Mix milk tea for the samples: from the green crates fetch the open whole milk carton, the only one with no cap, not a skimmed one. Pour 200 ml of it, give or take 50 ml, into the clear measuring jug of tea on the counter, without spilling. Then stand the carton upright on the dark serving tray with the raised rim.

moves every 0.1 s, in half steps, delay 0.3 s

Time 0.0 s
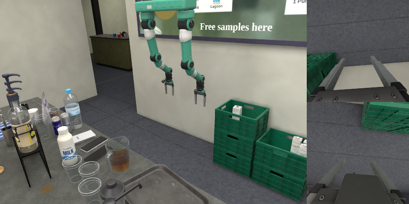C523 R590721734500600500571500429080e558617704 L526721814500600500429500571080e497615784

hold
B500500498
B500500494
B501499488
B502498481
B502498475
B501498469
B500497463
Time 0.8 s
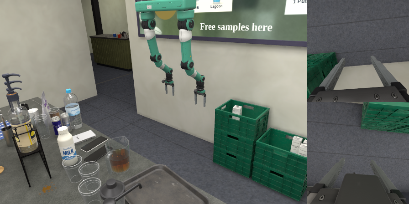C523 R590721733500600500569500428080e558617703 L528721814500600500431500572080e498615785

B500497457
B500496451
B500496446
B501495441
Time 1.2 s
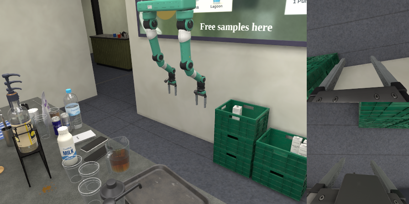C523 R590721726500600500562500422080e555617699 L536721812500600500438500578080e504615786

B501494437
B502494432
B502493428
B503493424
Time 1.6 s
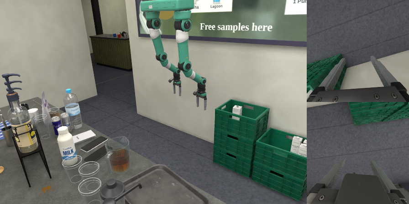C523 R589721714500600500549500413080e550617693 L549721808500600500451500587080e514615787

B503493421
B503493418
B504492416
B505492414
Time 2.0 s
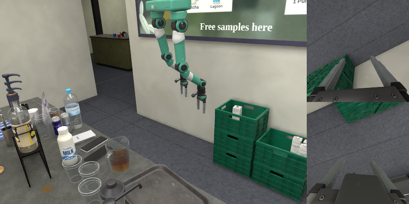C523 R585721698500600500529500404080e542617686 L566721798500600500470500596080e528615786

B506492412
B506493410
B507493410
B507493410
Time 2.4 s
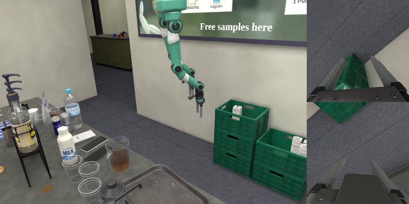C523 R577721682500600500505500400080e532617681 L583721784500600500494500600080e543615781

B507493410
B507493411
B507493412
B507494414
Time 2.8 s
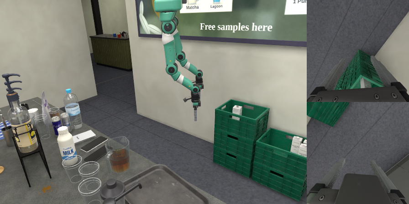C523 R566721669500600500479500402080e522617679 L598721765500600500520500598080e558615773

B506494416
B506494419
B506494421
B506494424
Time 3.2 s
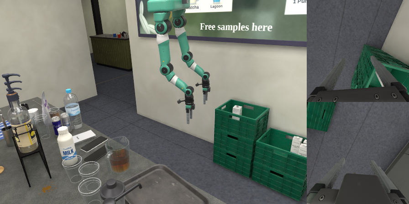C523 R552721658500600500456500410080e512617679 L607721744500600500544500590080e570615761

B506495428
B505495433
B505495437
B505495441
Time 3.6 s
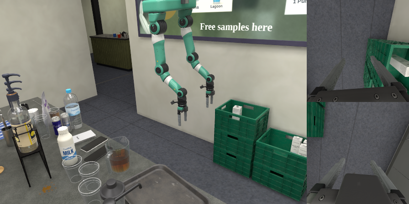C523 R537721653500600500437500423080e504617682 L610721724500600500563500577080e579615749

B505496446
B504497452
B503497458
B503497464
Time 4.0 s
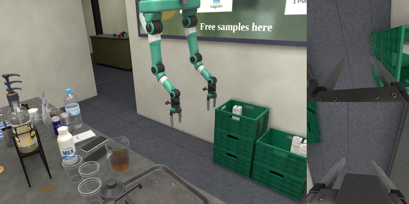C523 R525721650500600500424500435080e498617685 L610721707500600500576500565080e583615738

B502498469
B502498475
B501499482
B501499488
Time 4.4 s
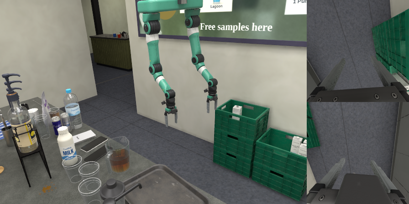C523 R517721650500600500417500445080e494617687 L608721697500600500583500556080e585615731

hold
hold
hold
hold
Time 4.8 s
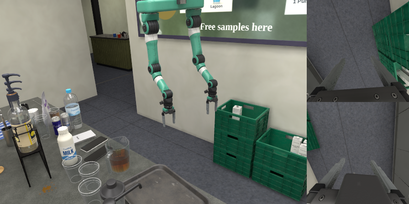C523 R514721651500600500414500449080e493617689 L607721693500600500586500551080e585615729

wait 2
L502500496498498499500
L503498488494496499500
L511496472486490498500
L519492454475482497500
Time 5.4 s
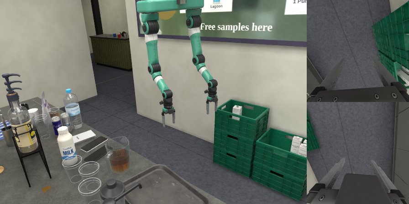C523 R514721650500600500414500449080e493617688 L607721693500600500586500552080e585615729

L533486434463472494500
L547476416451462491500
L567460401440452488500
L589440396430442485500
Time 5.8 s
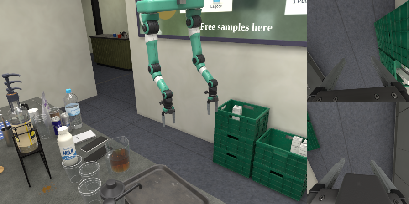C523 R514721650500600500414500449080e493617688 L609720687502599490582505558080e585615730

L617414397421432481500
L644386410413422478500
L670358437408412476500
L694330474401402472500
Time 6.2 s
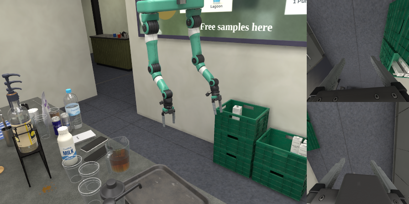C523 R514721650500600500414500449080e493617688 L620713672515590460564522574080e584616733

L711304524395392470500
L719284580389380469500
L715272644379368471500
L697274704367358474500
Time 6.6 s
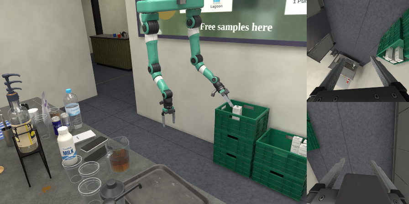C523 R514721650500600500414500449080e493617688 L647690664551559438531555577080e581617738

L667298754357354481500
L626336782349356484500
L583384784346362485500
L545430767348370486500
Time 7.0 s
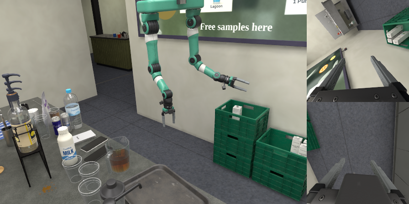C523 R514721650500600500414500449080e493617688 L679656688593516465498593536080e579617741

L514472735350380487500
L489508697356388487500
L471538656364396489500
L458556615374402491500
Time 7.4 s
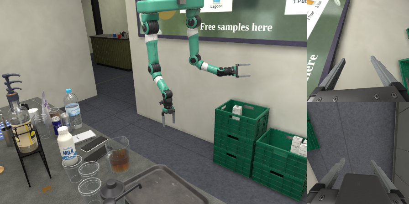C523 R514721650500600500414500449080e493617688 L690641729596506527506590457080e581617740

L450566576386410494500
L447566544398420497500
L448564518411430501500
L453556501423440505500
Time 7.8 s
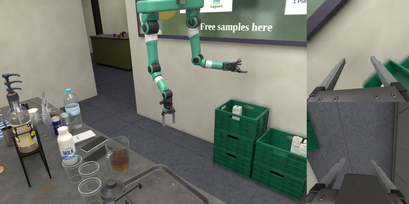C523 R514721650500600500414500449080e493617688 L685647750573533559544544422080e586616738

L459546488436450506500
L466534482447460505500
L473526481461470504500
L482516485472480503500
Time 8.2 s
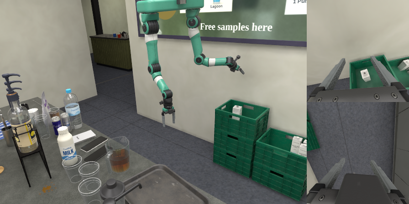C523 R514721650500600500414500449080e493617688 L678656752552561560570511429080e590616737

L492510490483488503500
hold
L499502497
hold
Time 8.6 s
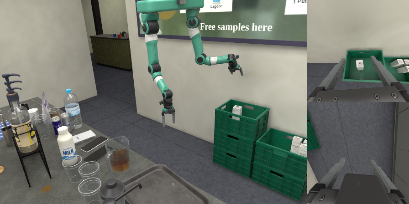C523 R514721650500600500414500449080e493617688 L674659750543572555578500438080e592615736

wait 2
R500504500 L500504500
R500512500e500512500 L500512500e500512500
R500522500e500522500 L500522500e500522500
R500532500e499536502 L500532500e500536500
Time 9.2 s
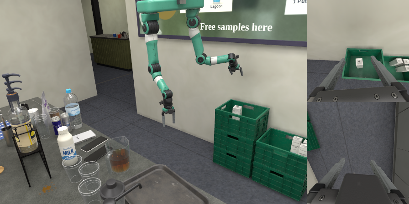C523 R514721650500600500414500449080e493617688 L674660750542573554579500439080e592615736

R500542500e499544502 L500542500e500544500
R500552500e500552500 L500552500e500552500
R500562500e502556496 L500560500e500556500
R500570500e507558490 L500570500e500560500
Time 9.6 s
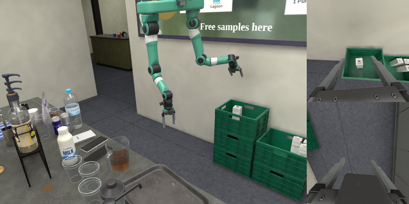C523 R514725650500600500414500449080e493621688 L674663750542573554579500439080e592619736

R500570500e505558489 L500570500e500560500
R500566500e503558493 L500566500e500560500
R500562500e501558498 L500560500e500560500
R500560500e500560500 L500558500e500560500
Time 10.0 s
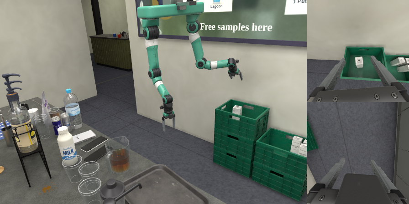C523 R514734650500600500414500449080e493630687 L674672750542573554579500439080e592628736

R500560500e500560500 L500560500e500560500
R500558500e498560504 L500558500e500560500
R500558500e499560502 L500560500e500560500
R500560500e500560500 L500560500e500560500
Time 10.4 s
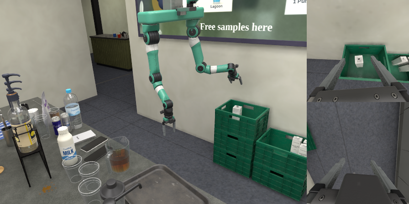C523 R514744650500600500414500449080e494638687 L674682750542573554579500439080e592637736

R500560500e500560500 L500560500e500560500
R500558500e499560502 L500558500e500560500
R500560500e500560500 L500560500e500560500
R500558500e499560502 L500558500e500560500
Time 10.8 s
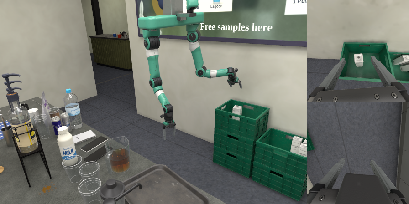C523 R514753650500600500414500449080e494648687 L674691750542573554579500439080e592646736

R500558500e499560502 L500558500e500560500
R500560500e500560500 L500560500e500560500
R500560500e500560500 L500560500e500560500
R500562500e501560498 L500562500e500560500
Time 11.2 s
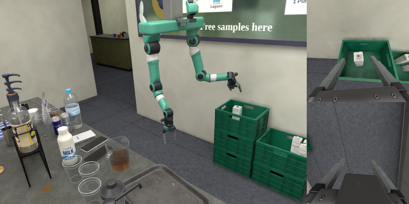C523 R514762650500600500414500449080e494657687 L674700750542573554579500439080e592655736

R500558500e500560500 L500558500e500560500
R500560500e500560500 L500560500e500560500
R500560500e500560500 L500560500e500560500
R500560500e500560500 L500562500e500560500
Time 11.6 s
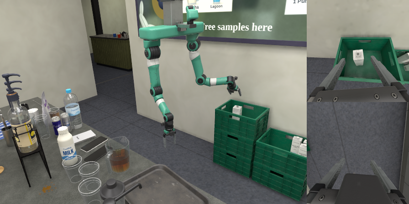C523 R514771650500600500414500449080e494666687 L674709750542573554579500439080e592664736

R500560500e500560500 L500560500e500560500
R500558500e499560502 L500558500e500560500
R500560500e500560500 L500558500e500560500
R500560500e500560500 L500558500e500560500
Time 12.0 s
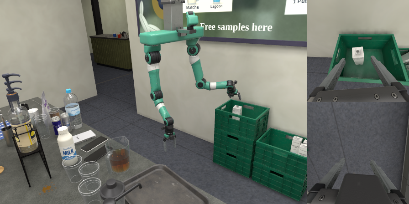C523 R514780650500600500414500449080e494675687 L674718750542573554579500439080e592673736

R500558500e499560502 L500558500e500560500
R500558500e500560500 L500560500e500560500
R500558500e500560500 L500560500e500560500
R500558500e499560502 L500558500e500560500
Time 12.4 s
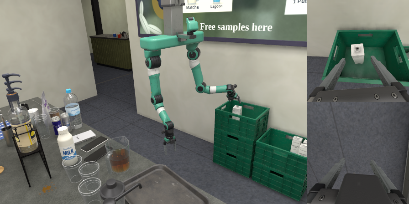C523 R514789650500600500414500449080e494684687 L674727750542573554579500439080e592682736

R500554500e498560505 L500552500e500560500
R500546500e493558510 L500544500e500558500
R500536500e495546511 L500536500e500546500
R499524502e497532507 L500526500e500532500
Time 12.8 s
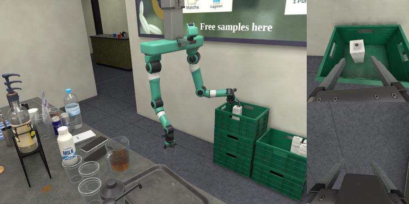C523 R514798650500600500414500449080e493693687 L674736750542573554579500439080e592691736

R500514500
hold
hold
hold
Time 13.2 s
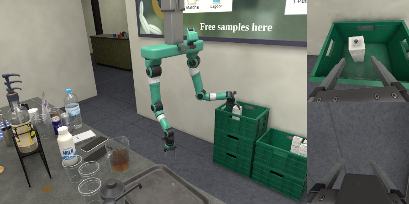C523 R514803651500600500414500449080e493699689 L674741750542573554579500439080e592697736

R501500498
R507496494496498498500 L502506505
R518492490493494497500 L507512514497498501500
R534484483488488492500 L514526526497498503500
R552476478481482489500 L523538537496498505500
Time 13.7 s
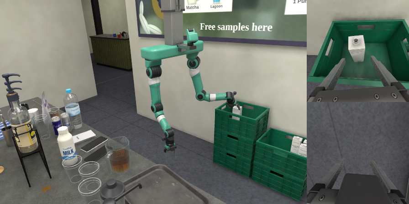C523 R514803650500600500414500449080e493699688 L674742750542573554579500439080e592697736

R569468474476478485500 L527548541497498503500
R578460474473474481500 L531556543
R584454479473474481500 L532562545
R587448483474472479500 L534566546
